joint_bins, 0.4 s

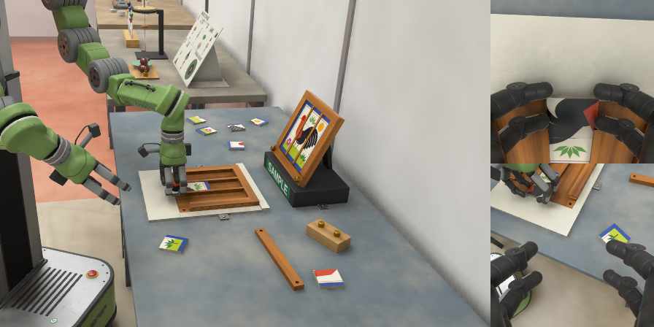R joints 43 -9 68 55 107 -146 70, 499 -345 945, 40 58 -71, 82 -57 0, 70, tips 18 -43 146, 18 43 145, -18 43 146, -18 -43 145. L joints -32 28 32 38 41 -121 14, 548 -95 813, 0 0 -100, -51 86 0, 37, tips 18 27 131, 18 -26 131, -18 -31 132, -18 31 132. Torso joints 674. Base. Camera 994 -1252 1510, -19 88 -44, 97 24 7

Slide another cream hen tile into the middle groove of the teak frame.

128 129 127 128 127 129 128 141 128 128 128 128 128 128 128 128 128 128 128 128 128 129 131 127 130 124 130 137 128 140 139 128 115 140 128 119 151 128 138 151 128 128 128 128
